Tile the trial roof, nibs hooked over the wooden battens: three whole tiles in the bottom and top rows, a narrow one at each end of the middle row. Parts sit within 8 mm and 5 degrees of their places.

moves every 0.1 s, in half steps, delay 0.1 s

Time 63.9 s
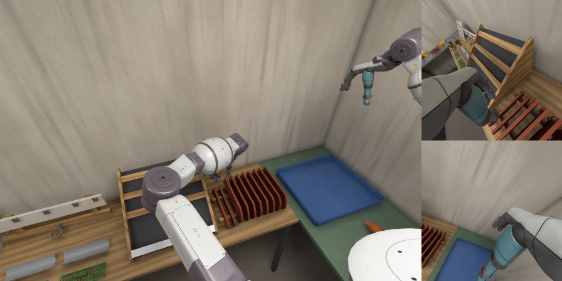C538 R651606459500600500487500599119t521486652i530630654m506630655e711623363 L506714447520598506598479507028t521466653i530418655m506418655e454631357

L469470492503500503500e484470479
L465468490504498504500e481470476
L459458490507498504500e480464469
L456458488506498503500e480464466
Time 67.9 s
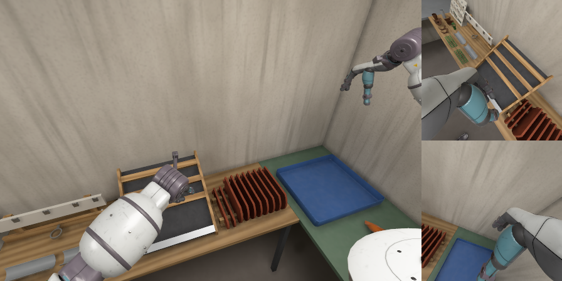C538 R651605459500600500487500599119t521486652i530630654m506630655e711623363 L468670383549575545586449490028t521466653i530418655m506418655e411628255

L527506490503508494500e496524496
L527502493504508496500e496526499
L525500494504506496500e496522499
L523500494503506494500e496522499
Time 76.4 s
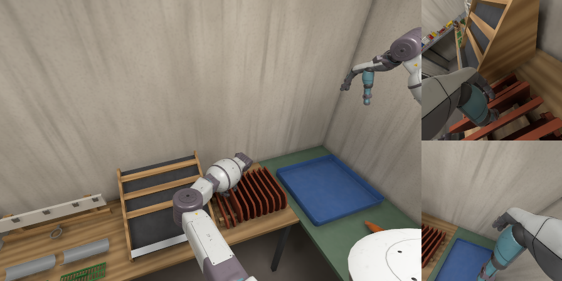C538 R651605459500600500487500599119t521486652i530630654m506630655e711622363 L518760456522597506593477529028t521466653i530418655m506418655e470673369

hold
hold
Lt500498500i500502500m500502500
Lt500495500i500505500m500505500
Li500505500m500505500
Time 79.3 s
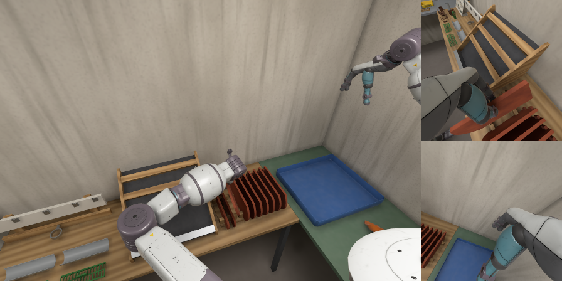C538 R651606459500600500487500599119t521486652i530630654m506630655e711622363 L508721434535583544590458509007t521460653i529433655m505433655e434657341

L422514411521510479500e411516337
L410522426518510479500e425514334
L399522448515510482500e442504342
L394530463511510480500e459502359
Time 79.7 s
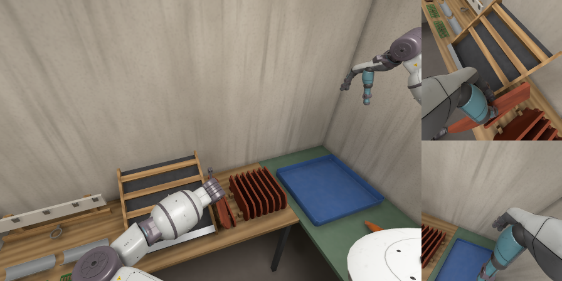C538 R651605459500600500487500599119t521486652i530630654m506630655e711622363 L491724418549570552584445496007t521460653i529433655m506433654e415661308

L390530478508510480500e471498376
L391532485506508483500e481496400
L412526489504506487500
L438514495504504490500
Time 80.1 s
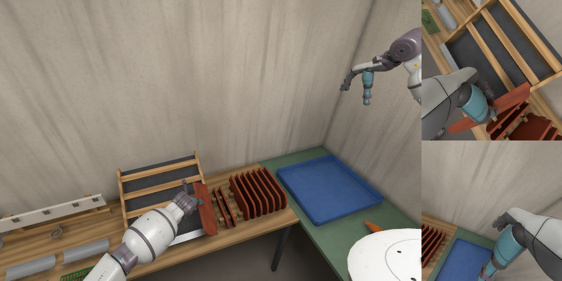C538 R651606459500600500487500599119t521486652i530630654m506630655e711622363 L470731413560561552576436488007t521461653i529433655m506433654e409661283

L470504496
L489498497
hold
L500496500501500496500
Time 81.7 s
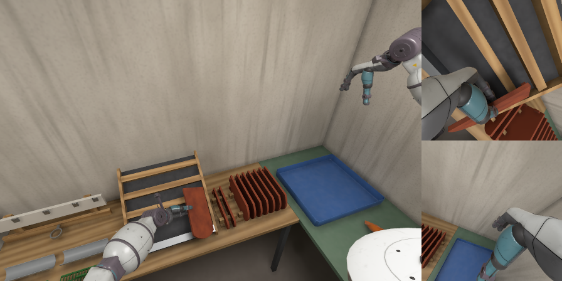C538 R651606459500600500487500599119t521486652i530630654m506630655e711622363 L457748418583533545548417471007t521461653i529433655m506433654e409666279

L484522507497494511500
L480532509497496509500
L483536509497496509500e503502523
L489534509497496509500
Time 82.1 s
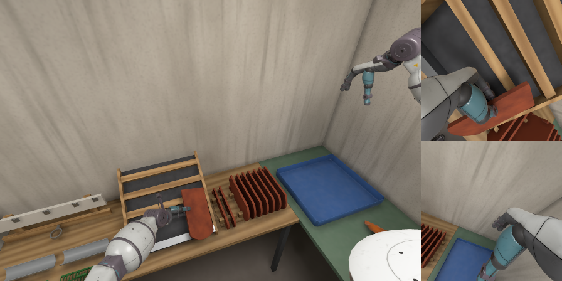C538 R651606459500600500487500599119t521486652i530630654m506630655e711622363 L453753420579540547555421474006t521458652i529433655m506432655e409667281

L494528506497494511500
L501520501497494511500t504477492i499521490m500515492
L503510500
hold
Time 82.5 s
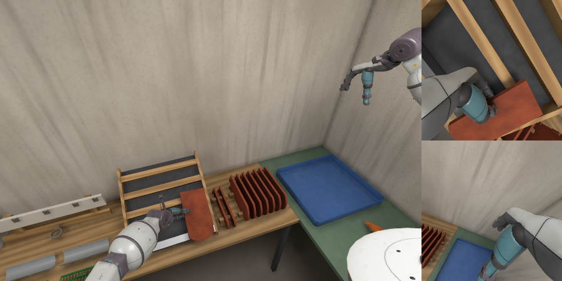C538 R651606459500600500487500599119t521486652i530630654m506630655e711622363 L452758421575546548561424477005t520456651i526430655m505430656e409667284

L501502499499498501500t505479493i504524490
hold
hold
L501510504497498506500t503484496i501518493m502513494
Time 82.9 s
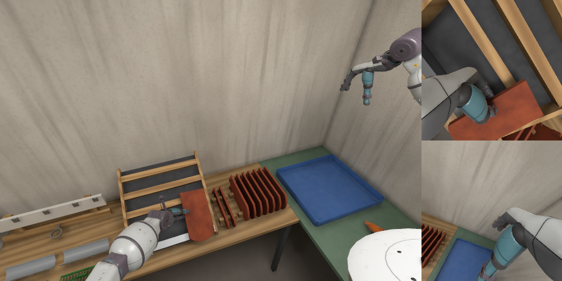C538 R651606459500600500487500599119t521486652i530630654m506630655e711622363 L452759421574546549561425477005t521456651i529430655m504430656e409667284

L499516507496496507500t501495499i499506498m501504498
L500518508496496507500t499500500i499500500m500500499
L501516510496496510500t500501500i499500500m500500499
L510512501496494513500t500502500i499501499m500501499
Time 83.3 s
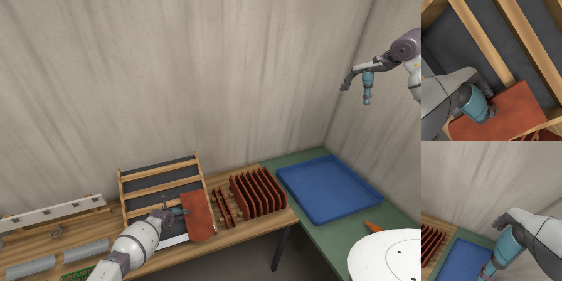C538 R651606459500600500487500599119t521486652i530630654m506630655e711622363 L451762422572549549565426479009t520457651i528427656m504427657e410667286

L516506496494492517500i499502499m500501499
L518508490494490517500t500503500i499501498m500499499
L513510490494490517500t501508501i500497498m500493499
L490510485494492517500t501513501i501492497m501491497
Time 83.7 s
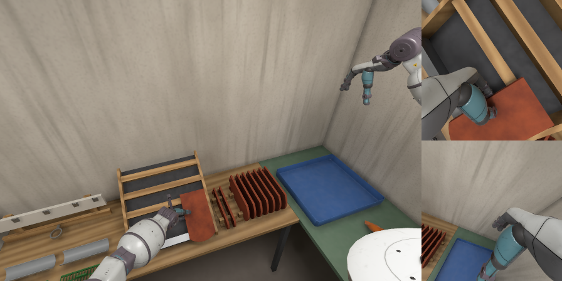C538 R651606459500600500487500599119t521486652i530630654m506630655e711622363 L453764422563558552573433485015t520460652i527423656m503425656e410668289

L465500482494492514500t501514502i502492498m502490498
L463482475493490516500t501506501i502494498m501496499
L477464472493490518500t500499501i502499500m502500500
L500452472494488520500t500496500i501502501m501502500
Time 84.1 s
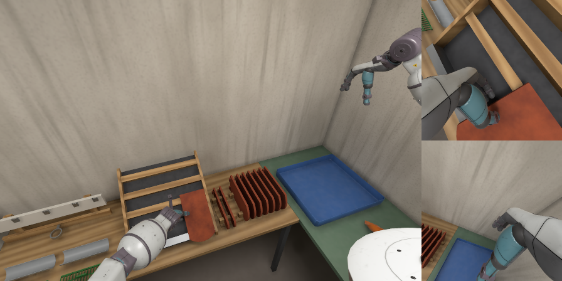C538 R651606459500600500487500599119t521486652i530630654m506630655e711622363 L447762418553567553581442493037t521473653i529415653m505416654e410667286

L520446474494490520500t500496500e499482496
L548446486494494514500t500497500e500484511
L572448501493498507500t500497500i500501500
L584454521483498506500
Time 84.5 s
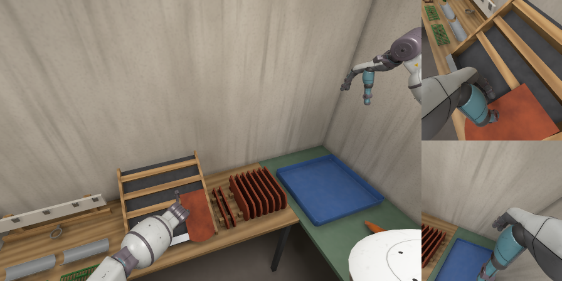C538 R651605459500600500487500599119t521486652i530630654m506630655e711622363 L452751413541574553587451500030t521468653i530417654m506417654e409664285

L582446545475496509500
L578448560468496510500e542486637
L573454566463496512500e553480648
L571454567462496513500e566476649
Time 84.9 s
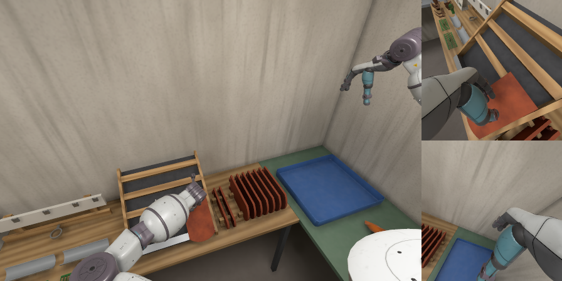C538 R651605459500600500487500599119t521486652i530630654m506630655e711622363 L468741422535585540590457511028t521466653i530417654m506418654e414663304

L573458566462496513500e577478649
L580458570466496512500e589476644
L587466569468496510500e600480638
L594476567473496510500e604488625
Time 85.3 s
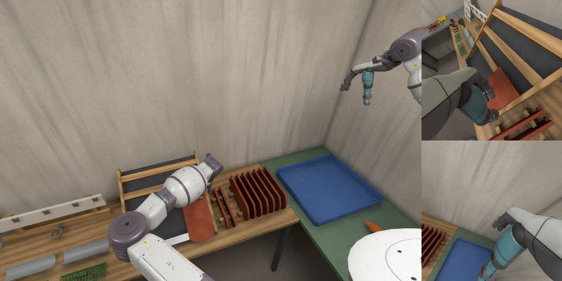C538 R651606459500600500487500599119t521486652i530630654m506630655e711622363 L483733435527595518592469523028t521466653i530417654m506418654e429658334

L598484563480496509500e604492608
L601500557487498504500e597502590
L599504553e591504573
L598514549e587510563
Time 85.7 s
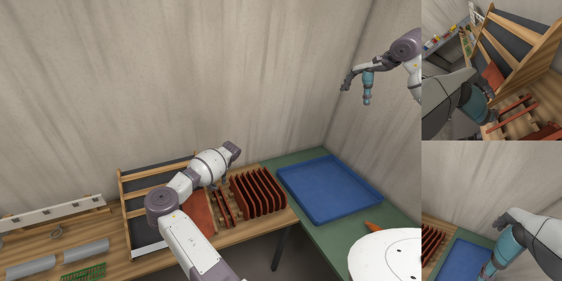C538 R652606459500600500487500599119t521486652i530630654m506630655e711622363 L503731448523597506593477529028t521466653i530417654m506418654e451656358

L594522545e585516556
L584542538e577526548
L570558532
L550576521
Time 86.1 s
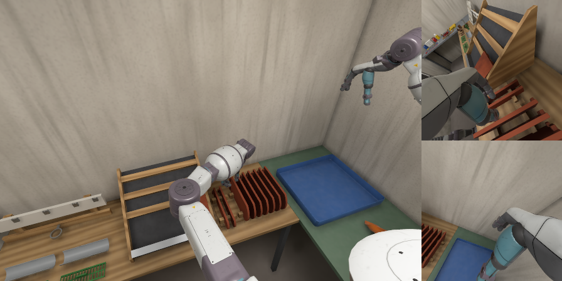C538 R651606459500600500487500599119t521486652i530630654m506630655e711622363 L522737457522597506593477529028t521466653i530417654m506418654e469660370

L531584511
L513574504
L503558500e514524503
L500546497e508516500
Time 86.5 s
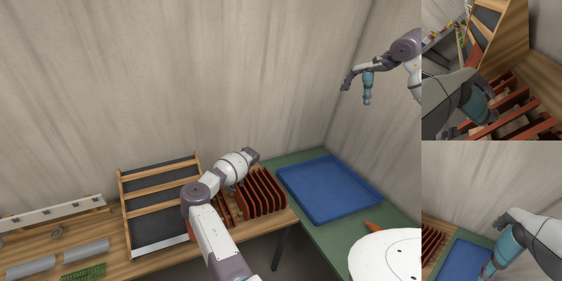C538 R651606459500600500487500599119t521486652i530630654m506630655e711622363 L528754459522597506593477529028t521466653i530417654m506418654e477669373

L501536499e507516501
L500524500
hold
L499498501
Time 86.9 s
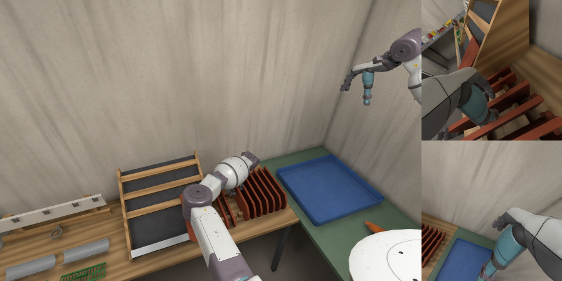C538 R651606459500600500487500599119t521486652i530630654m506630655e711622363 L528760459523597506593477529028t521466653i530417654m506418654e479672373

hold
hold
hold
Lt500497500i500502500m500503500
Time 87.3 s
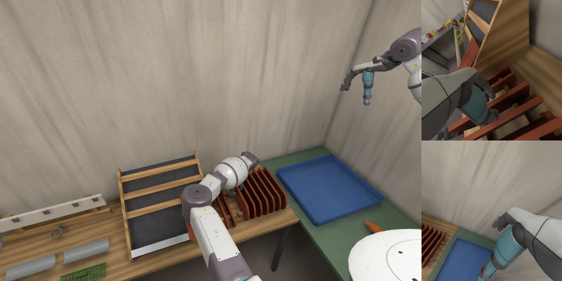C538 R651606459500600500487500599119t521486652i530630654m506630655e711622363 L528760459523597507593476528028t521466653i530417654m506418654e478672373

Lt500495500i500504500m500505500
hold
Lt500495500i500504500m500505500
Lt500496500i500504500m500505500
Lt500500499i500504500m500505500
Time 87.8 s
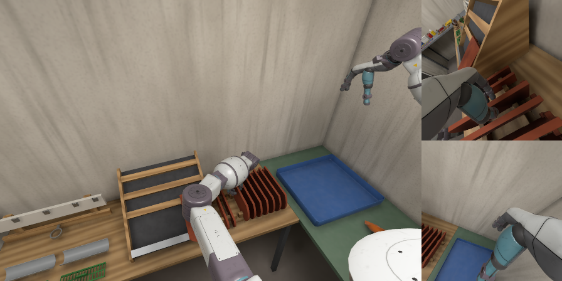C538 R651606459500600500487500599119t521486652i530630654m506630655e711622363 L528760459523597507593477529019t521461653i530421654m506423654e478672373

Lt500501500i500504500m500505500
Lt500502500i500504500m500505500
Li500504500m500505500
Li500504500m500505500
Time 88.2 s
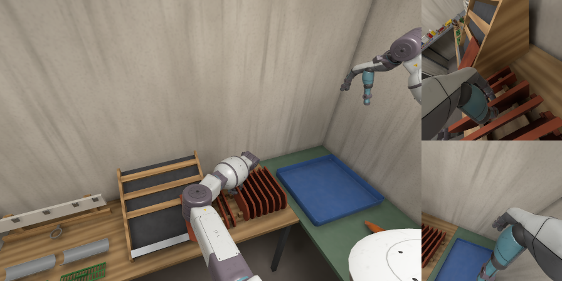C538 R651606459500600500487500599119t521486652i530630654m506630655e711622363 L528760459523597507593477529013t521462653i530426654m506429655e478672373

Li500504500m500499500
Li500504500
Li500505500
Lt500493499i500503499m500503499
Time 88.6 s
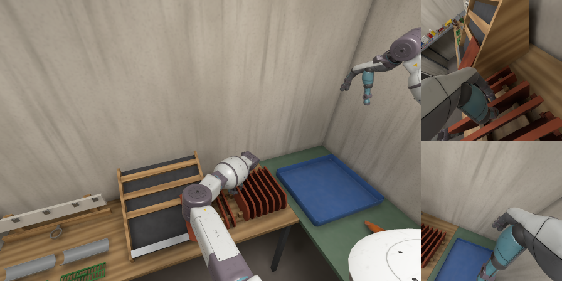C538 R651606459500600500487500599119t521486652i530630654m506630655e711622363 L528760459523597507593477528012t521462653i530431655m506430655e478672373

Lt501482495i499509496m500507497
Lt503472491i499515493m500510496
L501492499501500501500t503471489i499518492m501510495
L501474493507500504500t503471489m501511495
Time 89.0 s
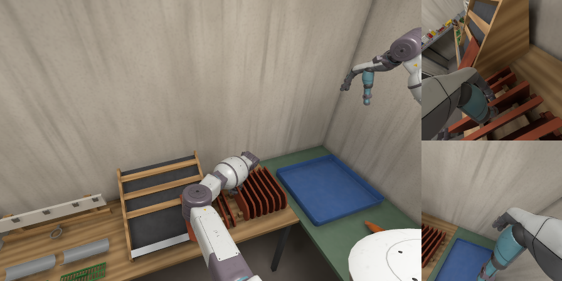C538 R651606459500600500487500599119t521486652i530630654m506630655e711622363 L528760459522597507593477529008t521460653i529432654m506431654e478672373

L503450489514500503500i500519492
L504428484517500503500
L501412482518500501500e457454483
L500408480517502497500e453452479
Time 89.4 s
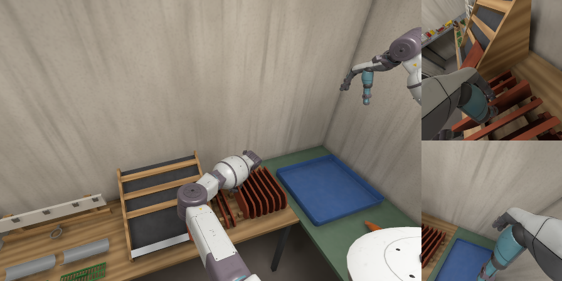C538 R651605459500600500487500599119t521486652i530630654m506630655e711622363 L528752458519597515594477527007t522459653i532432654m506431654e473668372

L493406482516502493500e447456473
L490404485514502491500e447458471
L483410475515504490500e439462462
L470420459518506490500e423470447
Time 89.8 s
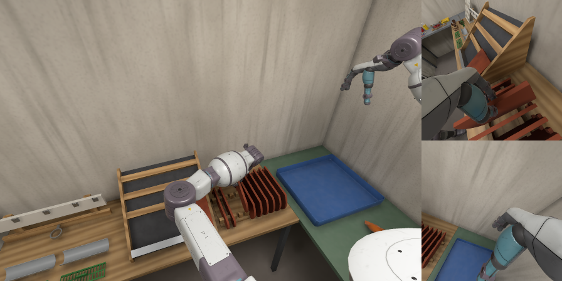C538 R651605459500600500487500599119t521486652i530630654m506630655e711622363 L527733454522594526593472523006t521459653i533433654m506431655e463659367

L454436441521506487500e405480426
L440464421521506484500t505472489i496517492m500512494e390494406
L431488410521506484500e388508389
L427498406521508484500e390514375
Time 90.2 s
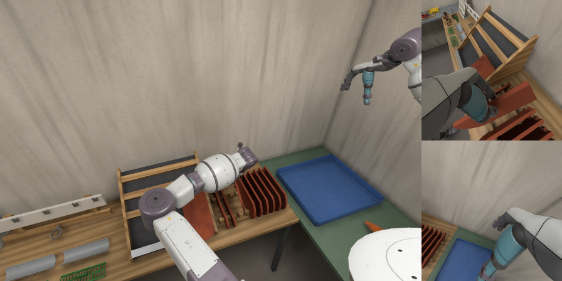C538 R652606459500600500487500599119t521486652i530630654m506630655e711622363 L519721444530587539591462514007t521459653i531433654m506431655e444655352

L426498410521508484500e399512364
L422506411518508484500e408516356
L416508420514506486500e418514352
L406508430513506487500e431508351
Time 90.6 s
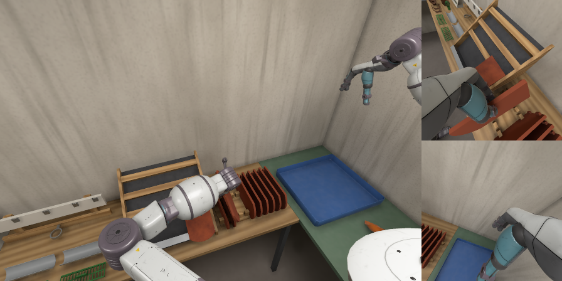C538 R651606459500600500487500599119t521486652i530630654m506630655e711622363 L504722425541577549588452503006t521459653i528432654m505432654e423658324

L399510443510506487500e445502353
L392514455507506487500e459498365
L389510467506506489500
L389514470504504490500
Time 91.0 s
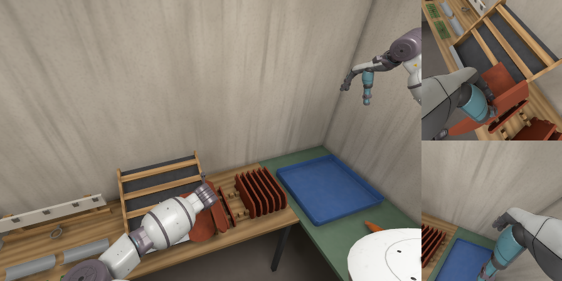C538 R651605459500600500487500599119t521486652i530630654m506630655e711622363 L484724414549570553583445495006t521459653i528432654m505432654e411659295

L388514474503504491500
L390512475503504491500
L390512475504504490500m502510496
L388514474504504490500
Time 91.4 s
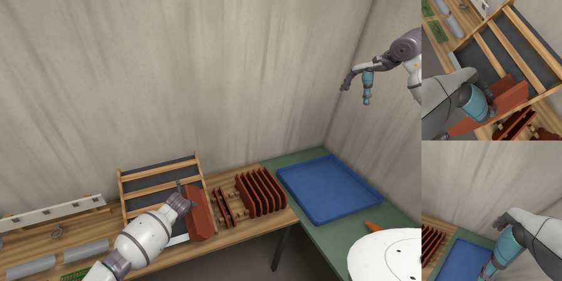C538 R651606459500600500487500599119t521486652i530630654m506630655e711622363 L461728408555566552580440491007t521459653i528432654m505432654e408659274

L388512474503504491500
L391512474503502491500
L407508478504502493500
L429506484504502493500
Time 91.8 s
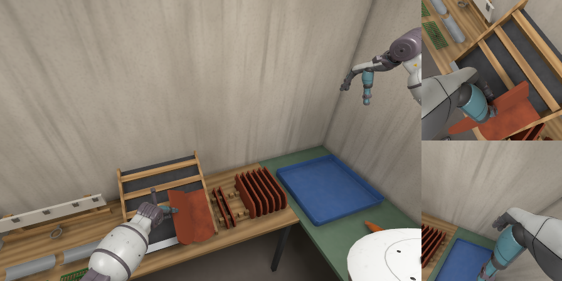C538 R651606459500600500487500599119t521486652i530630654m506630655e711622363 L438732403560561551576436488007t520459653i528432654m506432654e408657260

L459500490
L483498494
hold
hold
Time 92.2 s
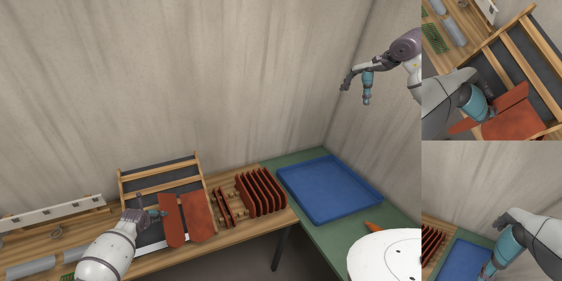C538 R651606459500600500487500599119t521486652i530630654m506630655e711622363 L427733401562559551574434486007t520459653i528432654m506432654e408657256

hold
hold
L500496497501500496500
L503494497
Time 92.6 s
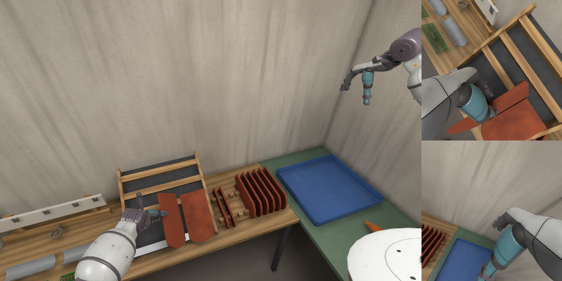C538 R651606459500600500487500599119t521486652i530630654m506630655e711622363 L428733401562559551574434486007t520459653i528432654m506432654e408657256

hold
hold
hold
hold
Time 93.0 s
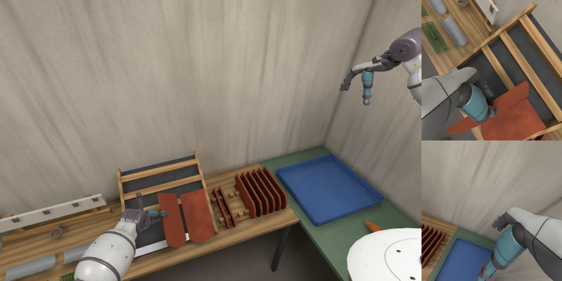C538 R651606459500600500487500599119t521486652i530630654m506630655e711622363 L428733401563559551573434486007t520459653i528432654m506432654e408657256

L490512504504508487500
L479528513507514476500
L473538519508516472500
L472536520511516472500
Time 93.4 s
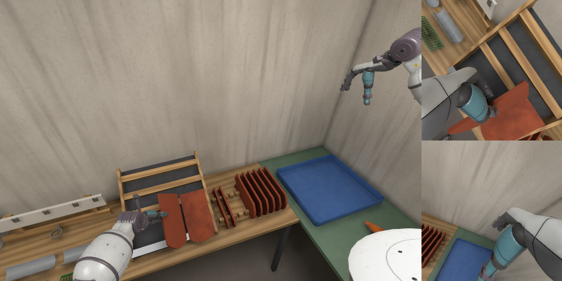C538 R651606459500600500487500599119t521486652i530630654m506630655e711622363 L427736402569553549568429481007t520459653i528432654m506432654e408657258

L475538517511516472500
L476534516508514474500
L485526516506508483500
L493520513e502504527
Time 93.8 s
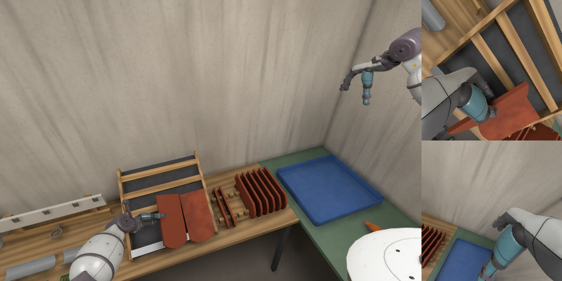C538 R651606459500600500487500599119t521486652i530630654m506630655e711622363 L422744406583536543550419470007t520459653i528432654m506432654e408661267

L494516509500496503500
L490514507499492510500
L484522504496492510500
L482530507496492507500
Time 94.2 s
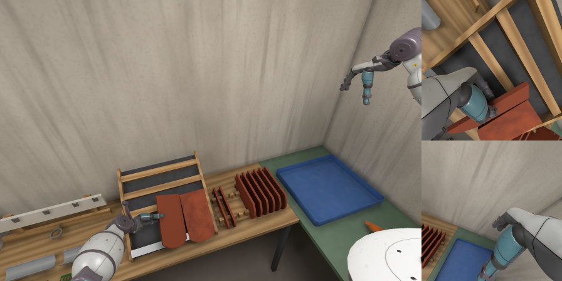C538 R651606459500600500487500599119t521486652i530630654m506630655e711622363 L419748408582537544552420470006t520459653i528432654m506432654e408662271

L483536509496494507500t505473490i501519491
L489536509496494507500
L496528504496492510500
L500520500497492511500t505476492i501522491m500513494
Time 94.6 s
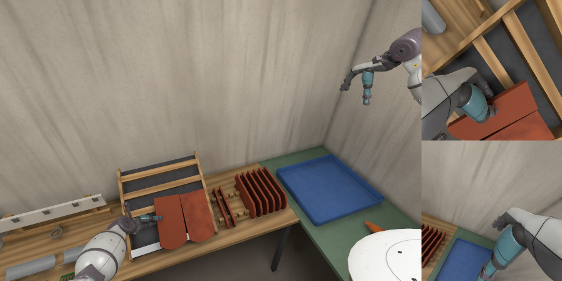C538 R651606459500600500487500599119t521486652i530630654m506630655e711622363 L416756410578542546557422474005t520456652i528430655m506430656e408663274

Lt505478492i501523490m500515492
hold
L500500500499498501500
hold
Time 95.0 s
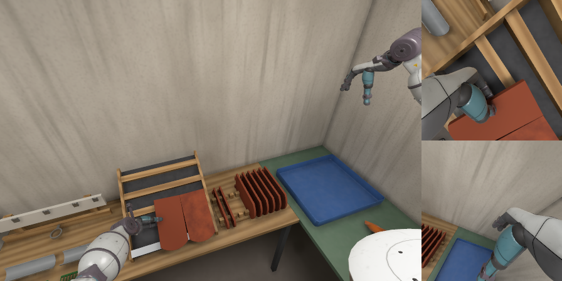C538 R651606459500600500487500599119t521486652i530630654m506630655e711622363 L416758410575546548562425476005t519455651i525429655m504429656e408663274

hold
L499506507497498506500t505484495i504521491m502511494
L496510510t502495499i502506498m501504498
L497514511497496509500t500501500i499500500m500501500
